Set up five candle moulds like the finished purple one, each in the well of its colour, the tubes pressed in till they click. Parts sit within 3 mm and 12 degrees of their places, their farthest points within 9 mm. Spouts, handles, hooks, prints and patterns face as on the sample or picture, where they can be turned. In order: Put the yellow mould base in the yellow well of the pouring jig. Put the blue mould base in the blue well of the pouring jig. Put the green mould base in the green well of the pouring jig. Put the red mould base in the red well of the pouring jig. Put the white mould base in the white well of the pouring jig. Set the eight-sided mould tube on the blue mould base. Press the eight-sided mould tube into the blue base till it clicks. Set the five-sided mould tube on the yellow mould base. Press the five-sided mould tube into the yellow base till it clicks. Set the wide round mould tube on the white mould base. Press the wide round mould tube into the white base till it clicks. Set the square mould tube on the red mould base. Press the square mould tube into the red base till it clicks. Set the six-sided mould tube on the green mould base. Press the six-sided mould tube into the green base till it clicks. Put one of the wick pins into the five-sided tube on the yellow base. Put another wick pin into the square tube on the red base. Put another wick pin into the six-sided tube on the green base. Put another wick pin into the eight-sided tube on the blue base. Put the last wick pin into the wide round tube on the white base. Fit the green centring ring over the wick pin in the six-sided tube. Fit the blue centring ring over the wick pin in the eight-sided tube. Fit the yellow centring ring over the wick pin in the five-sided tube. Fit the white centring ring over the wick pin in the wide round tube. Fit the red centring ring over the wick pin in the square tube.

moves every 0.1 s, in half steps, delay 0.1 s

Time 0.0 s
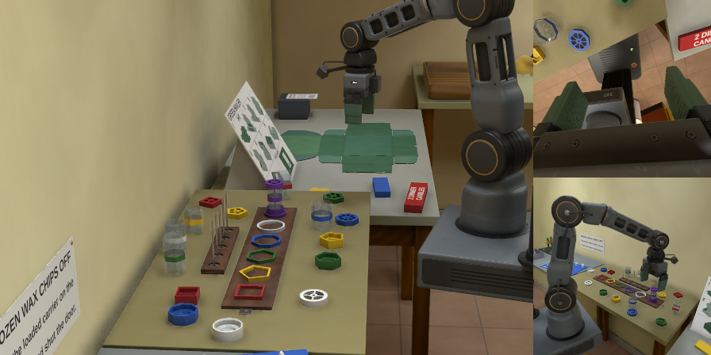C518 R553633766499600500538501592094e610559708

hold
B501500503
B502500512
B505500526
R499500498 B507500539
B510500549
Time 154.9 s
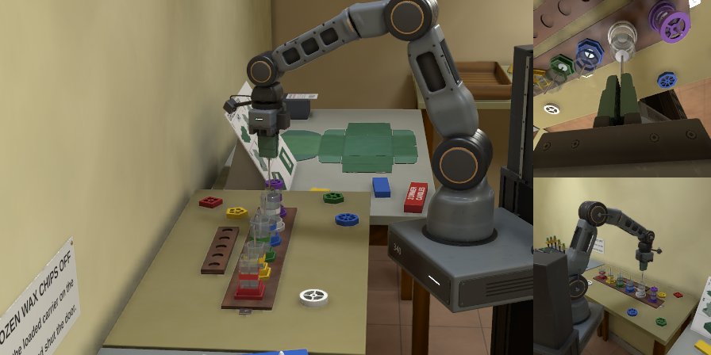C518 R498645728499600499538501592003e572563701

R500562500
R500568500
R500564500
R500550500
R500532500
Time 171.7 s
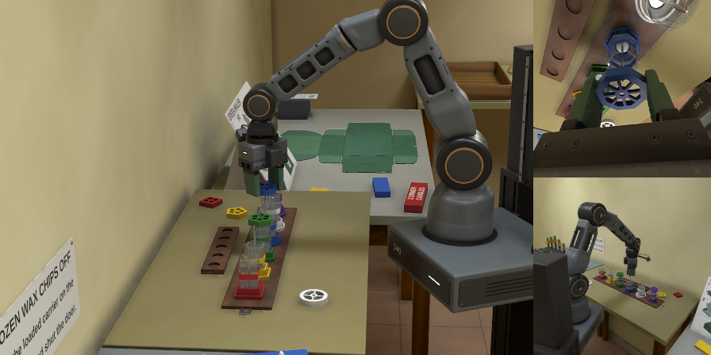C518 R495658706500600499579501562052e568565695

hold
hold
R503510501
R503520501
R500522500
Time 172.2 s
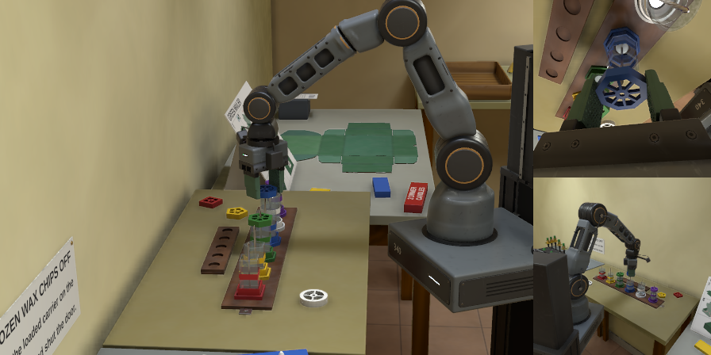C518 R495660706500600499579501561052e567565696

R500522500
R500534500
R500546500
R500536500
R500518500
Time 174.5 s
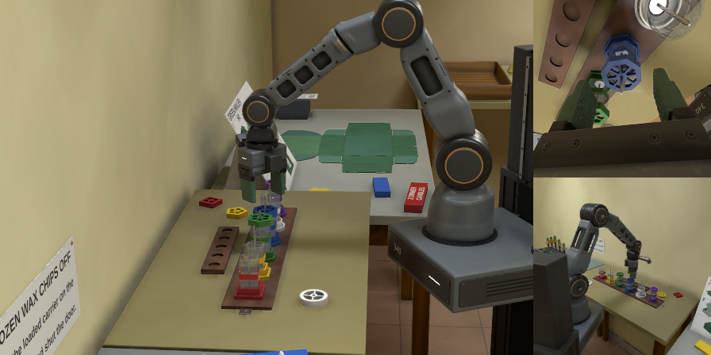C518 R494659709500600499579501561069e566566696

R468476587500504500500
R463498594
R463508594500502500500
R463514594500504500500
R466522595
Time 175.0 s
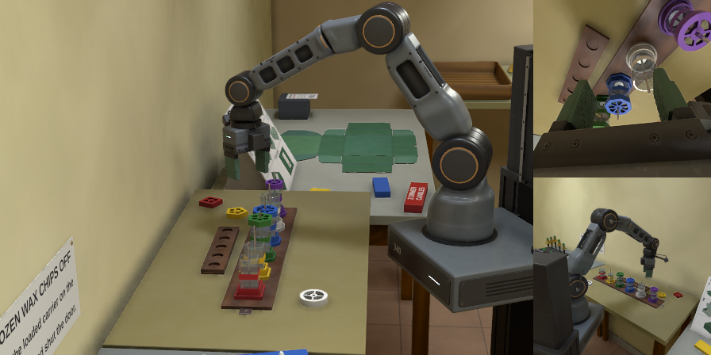C518 R485655733500600499581501559069e559570705

R465528593503502501500
R469544580503504501500
R477568556
R487580533501504502500
R494578513
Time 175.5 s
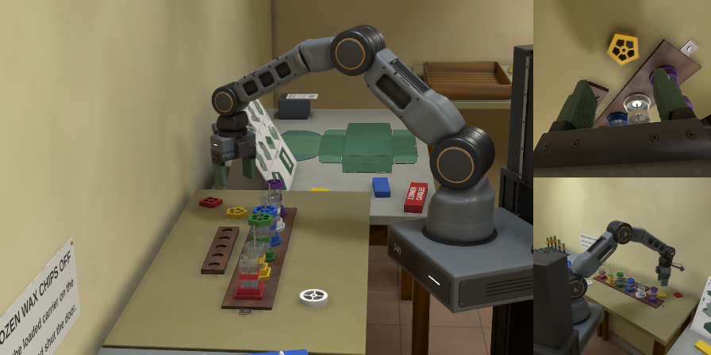C518 R477668754500600499583501556069e547583717

R498564501501502502500
R501546497500502500500
R501528497500502500500
hold
hold
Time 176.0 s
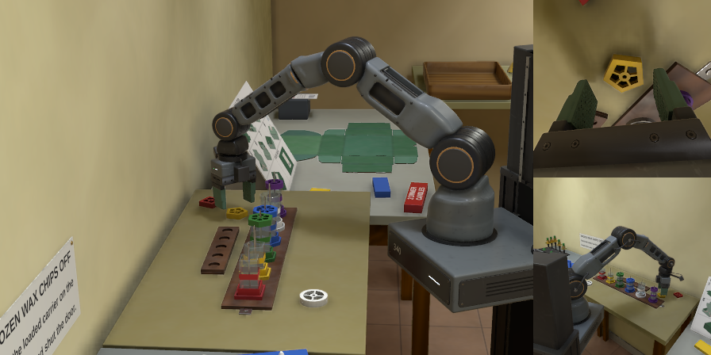C518 R477682754499600499584501554069e543590720

hold
hold
R501516502
R501534502
R500536500
R500526500
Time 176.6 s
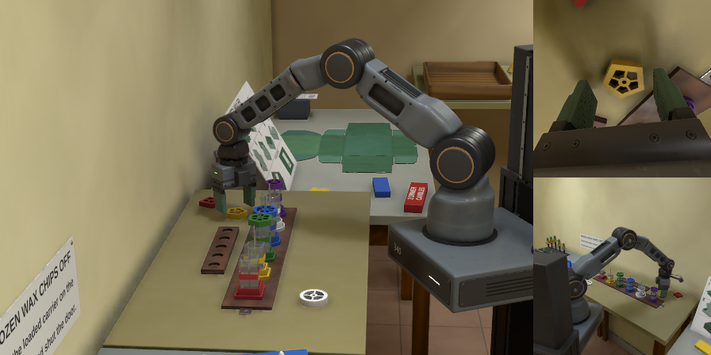C518 R477685754499600499584501554069e542592721

R500514500
hold
hold
hold
hold
R500500500500502500460
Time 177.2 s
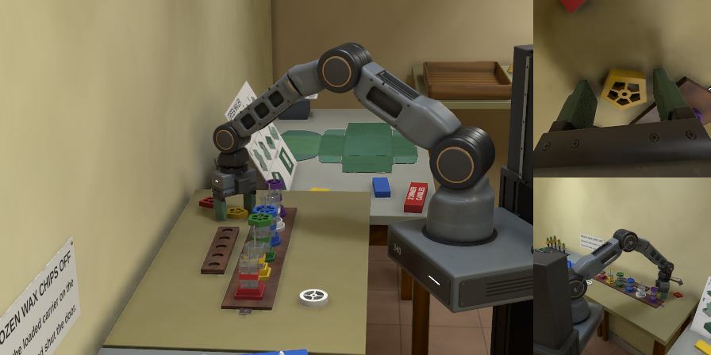C518 R477689754499600499584501554069e541593721

R500500500500502500460
R500500500500500500460
hold
R500500500500500500460
R500500500500500500460
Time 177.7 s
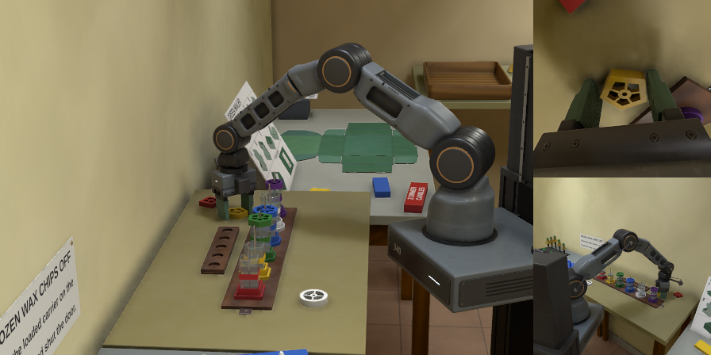C518 R477689754499600499584501554051e541593721

R500500500500500500490
R500500500500500500490
R500498500500500500490
R500488500
R499472498
R501448497500496500500
R500428493500490500500
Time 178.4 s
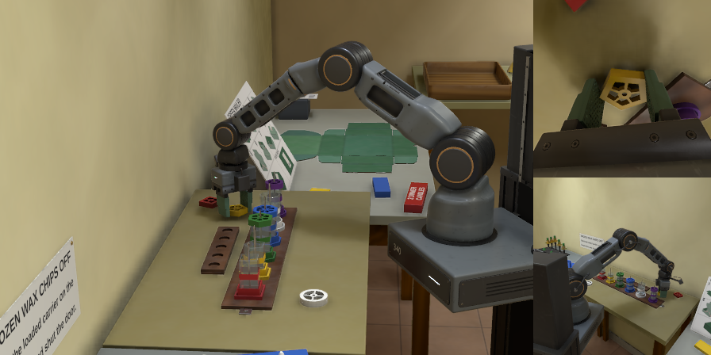C518 R477685754499600499584501554050e543590720

R502414480500488500500
R505408466502488499500
R507416446502486499500
R510432427499486498500
R510454412499486498500
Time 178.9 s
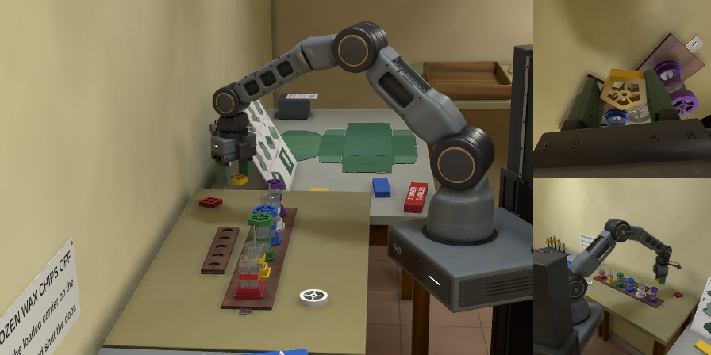C518 R478663747499600500578501563050e549580714

R511472402500486500500
R513484397500486500500
R514490396497486499500
R513494397497486499500
R513494397500486500500
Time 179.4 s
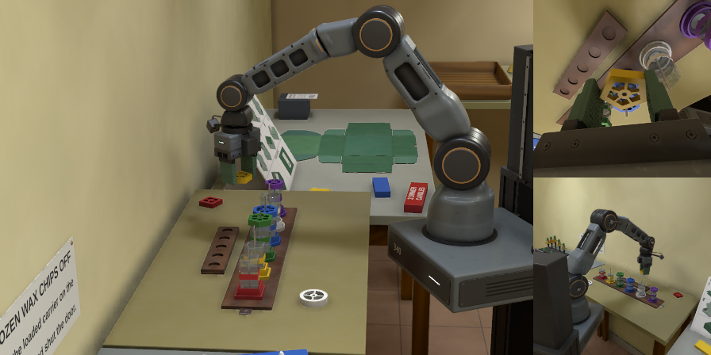C518 R482655717499600500567501574050e558570699

R514494396500486500500
R514492396499486498500
R513492397497486499500
R513494397498486501500
R513496397500486500500
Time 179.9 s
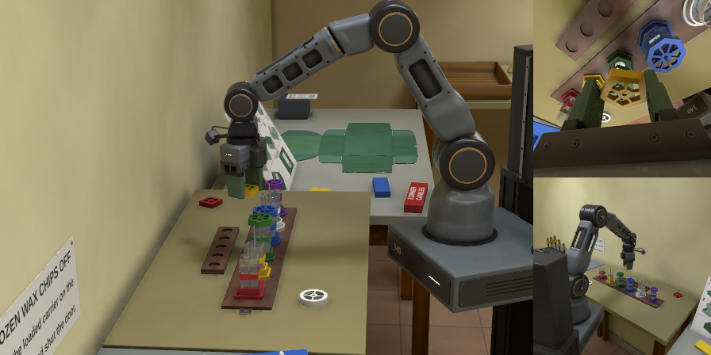C518 R485654691500600500558500582050e562567691

R512500399500486500500
R510508412499486498500
R509514429497486499500
R504522453498488501500
R503524475500492500500
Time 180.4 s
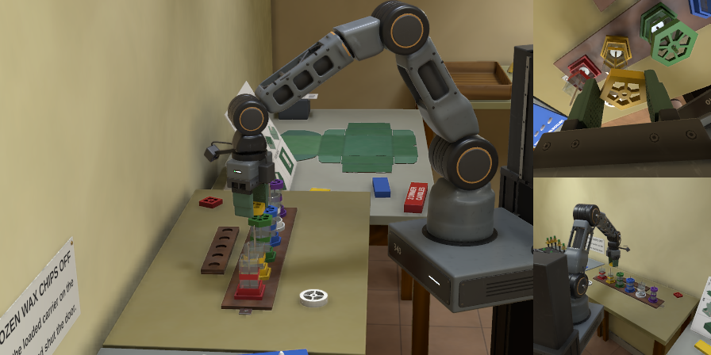C518 R489655664500600499545501589050e563567682

R501514490500496500500
hold
hold
R499510503
R500520500
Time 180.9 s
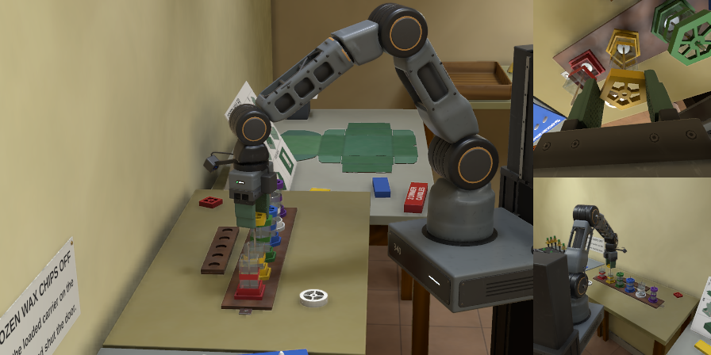C518 R489658662500600500543501590050e562568681

R500522500
R500522500
R501540502
R499554503
R498542501
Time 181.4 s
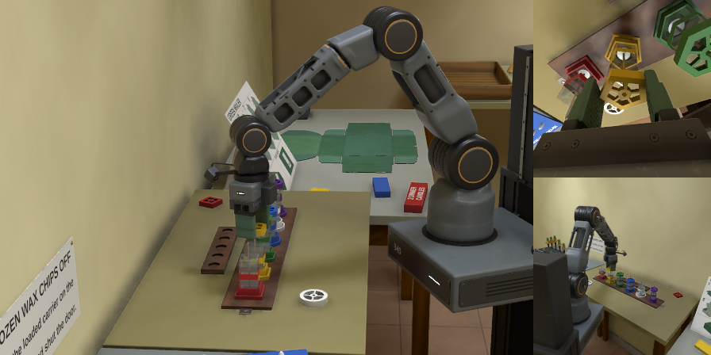C518 R489665662500600500543500590050e559570680

R500520500
R502508499
R500506500
R500504500
hold
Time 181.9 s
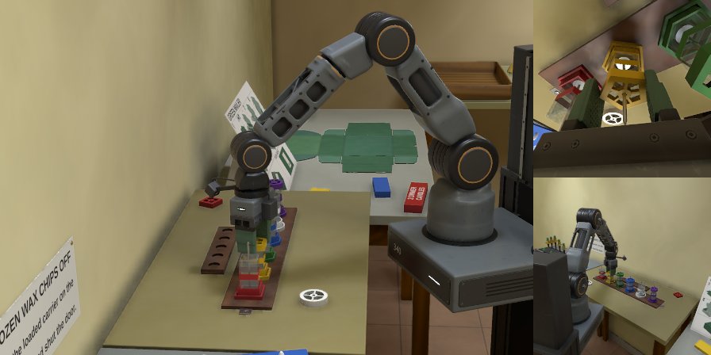C518 R489672662500600500543500590051e556572679

hold
R500502500500500500521
hold
hold
hold
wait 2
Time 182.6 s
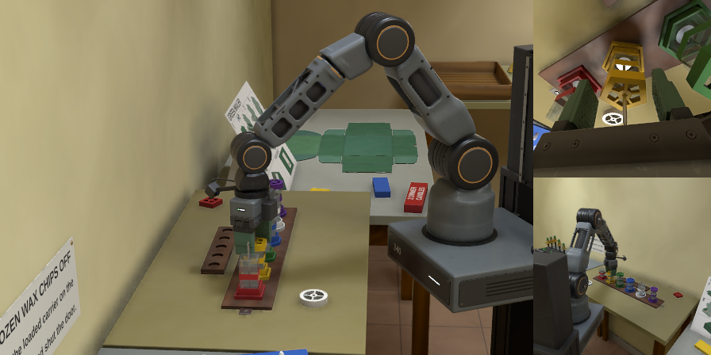C518 R489672662500600499543501590072e556572679

R500490500
R500470500
R502450499500498500500
R506440494500494500500
R519444481500492500500
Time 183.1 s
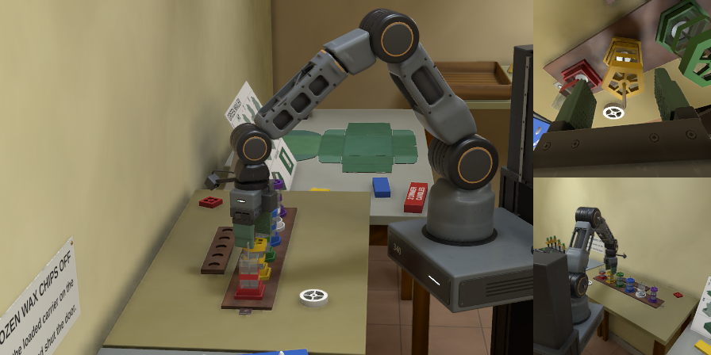C518 R490664662500600499542501591071e561569680

R540458462500492500500
R554486446500490500500
R558514442500490500500
R558534444499490498500
R556544445499490498500
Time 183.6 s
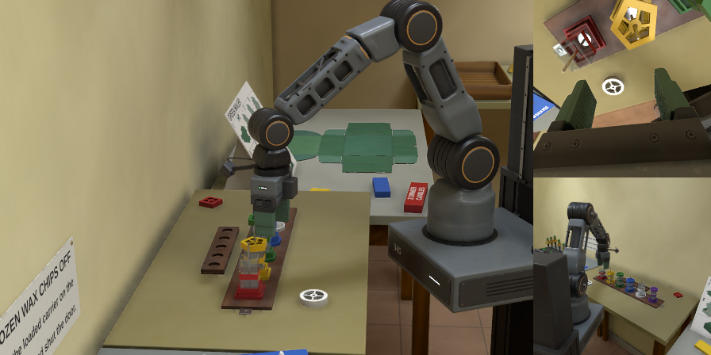C518 R502660650499600500534501594071e570565677

R552552447500490500500
R550558451500490500500
R544558460499490498500
R531556470499490498500
R519548481500490500500
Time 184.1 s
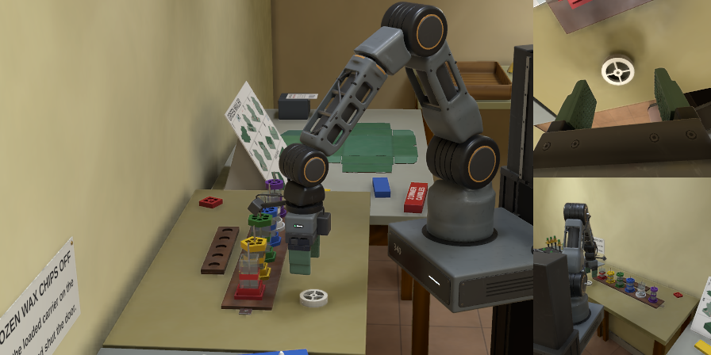C518 R516675637500600500524500597071e568567670

R509536492500492500500
R503522498
R500510500500498500500
R500502500
hold
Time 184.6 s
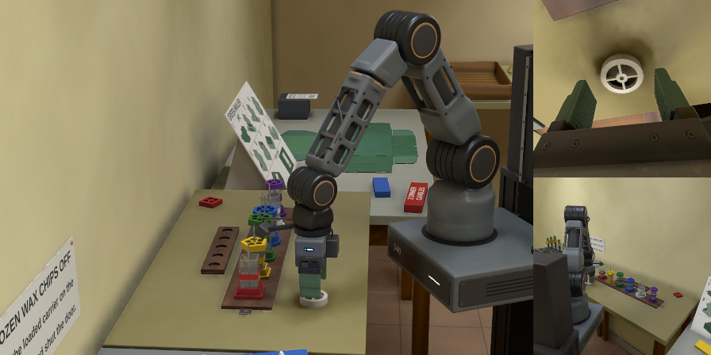C518 R518682635500600500519500598071e565569667

hold
R500516500
R500532500498500501500
R500534500
R500526500
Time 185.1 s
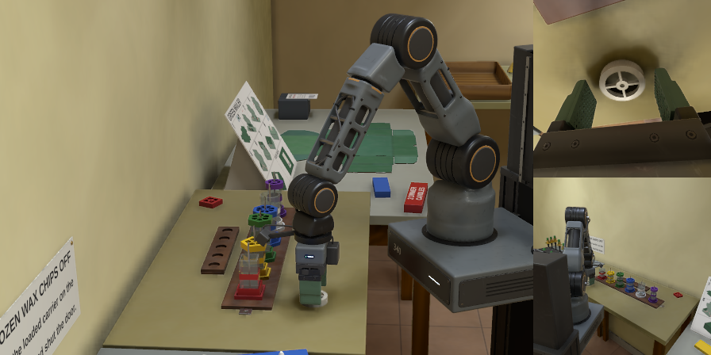C518 R518687635500600499519501598071e563571666

R500514500
hold
hold
R500500500500500500460
R500500500500500500460
R500500500500500500460
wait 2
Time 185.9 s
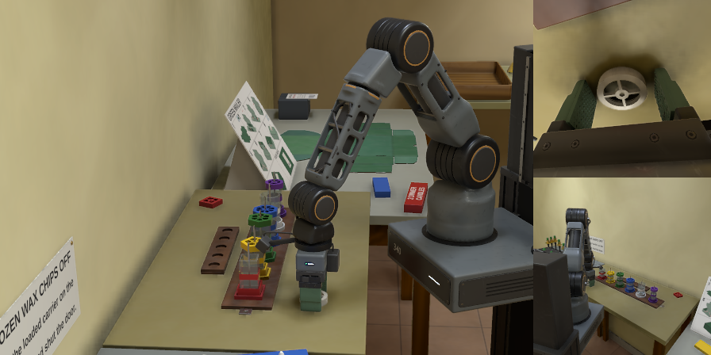C518 R518689635500600499519501598071e562572665

R500500500500500500460
R500500500500500500460
R500500500500500500490
R500498500500500500490
R500486500500500500490
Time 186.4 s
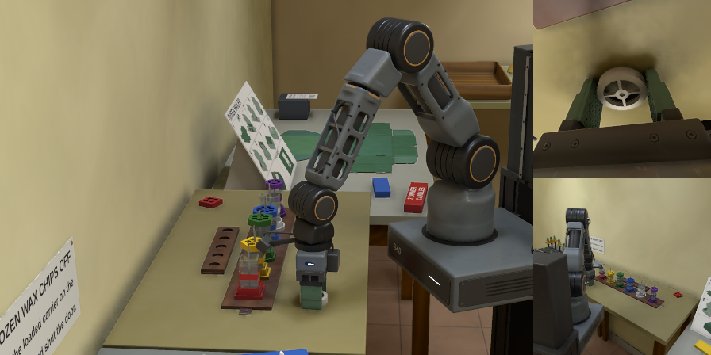C518 R518689635500600499519501598054e562572665

R498472501
R499452505500506500500
R498432515500510500500
R494424536500514500500
R487426557499518498500
